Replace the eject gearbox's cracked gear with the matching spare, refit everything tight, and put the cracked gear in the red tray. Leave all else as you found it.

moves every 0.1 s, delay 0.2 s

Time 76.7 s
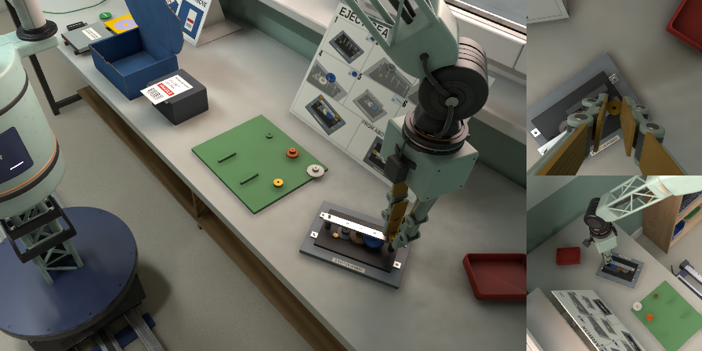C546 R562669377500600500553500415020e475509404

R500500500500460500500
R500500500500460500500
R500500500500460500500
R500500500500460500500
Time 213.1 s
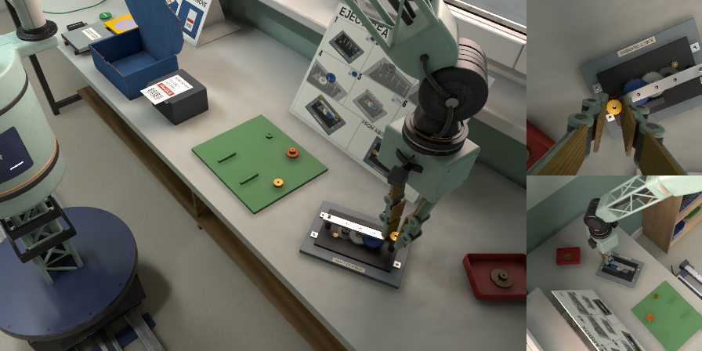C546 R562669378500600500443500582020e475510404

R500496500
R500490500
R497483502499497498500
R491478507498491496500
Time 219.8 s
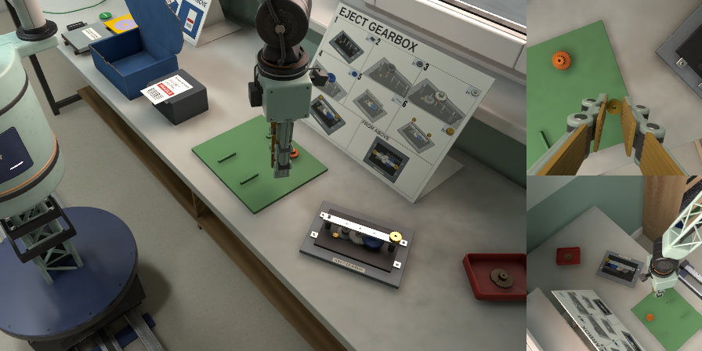C546 R508666421500600500531500405021e457475429

R510487487500465500500
R512492486500465500500
R513494484500466500500
R513497483499466500500
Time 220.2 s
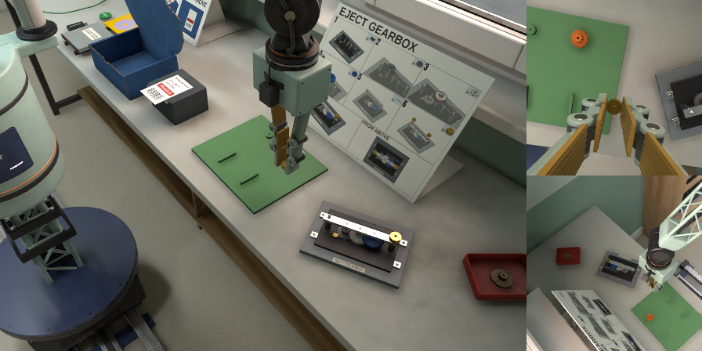C546 R513659416500600500575500434021e455473426

R513499483499466499500
R513500484500466499500
R513500483500466499500
R514500483500466499500
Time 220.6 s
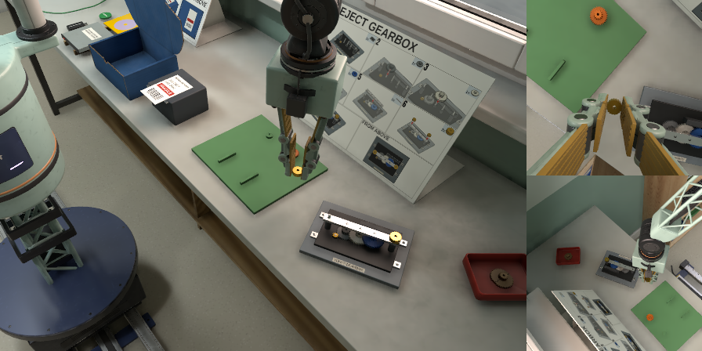C546 R518658409499600500598501480021e456475421

R514500483499465499500
R514501483499465499500
R513502483499466499500
R513503484500466499500
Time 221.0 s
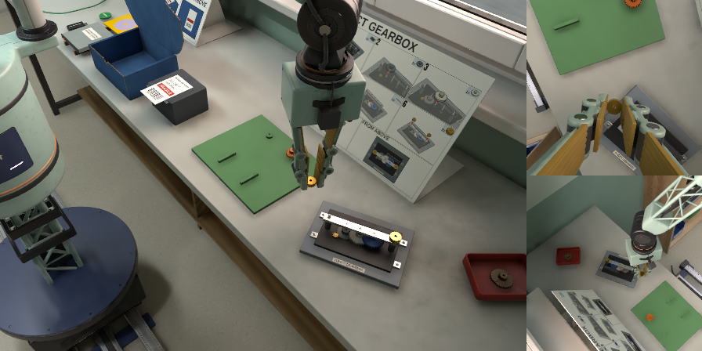C546 R524658402499600501595500533021e458479417

R513504484500467499500
R512509484499470499500
R511513485499475499500
R507513491499485499500
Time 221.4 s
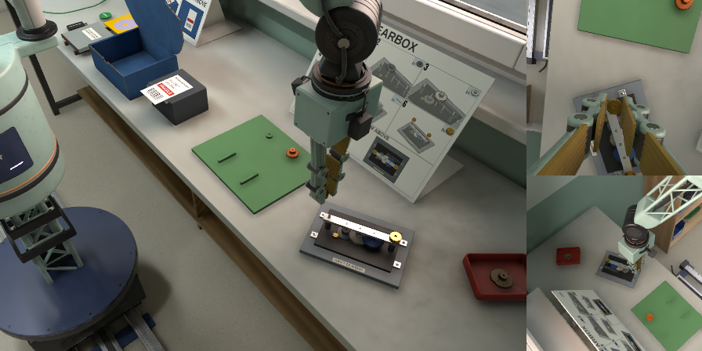C546 R530660395499600501567500575021e461483413

R503510497500495499500
R500507500
R500504500
hold
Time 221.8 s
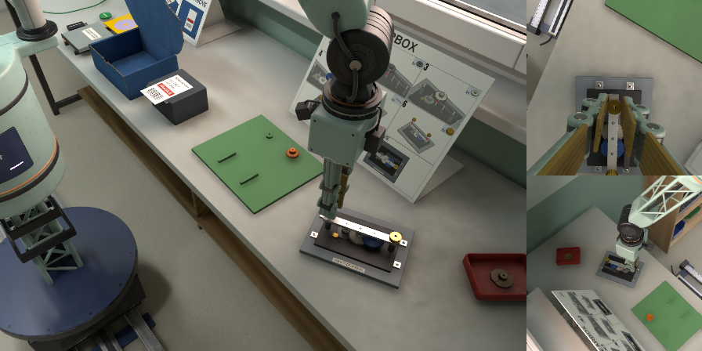C546 R533665391500600501551500586021e463487411

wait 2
R500501500
R500502500
R500504500
R500505500
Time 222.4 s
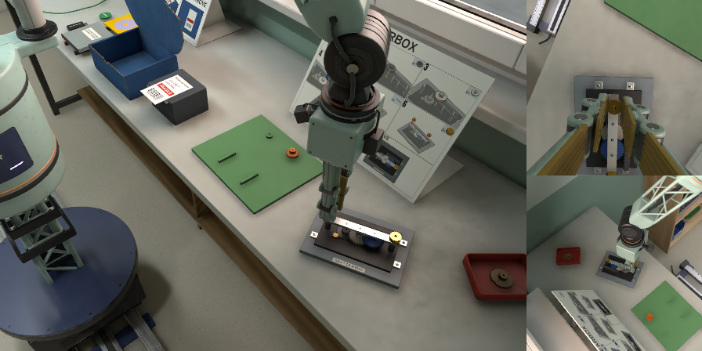C546 R533666391500600500552500586021e464488411

R500505500
R500505500
R500504500
hold
